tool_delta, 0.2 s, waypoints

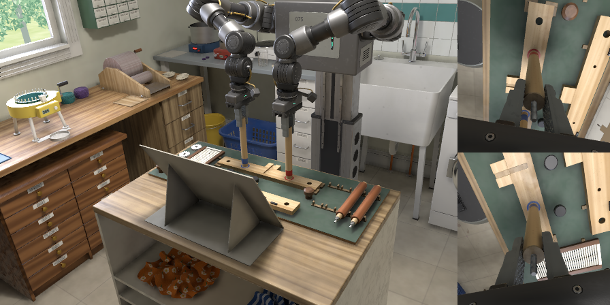R 1 616 1431, 0 100 0, -64 0 -77, 23. L 155 615 1321, 0 100 0, -64 0 -77, 23. Base. Camera 826, -4 46 89, 100 8 0

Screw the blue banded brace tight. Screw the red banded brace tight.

R500500500500501560477 L500500500500500560477 B500500500
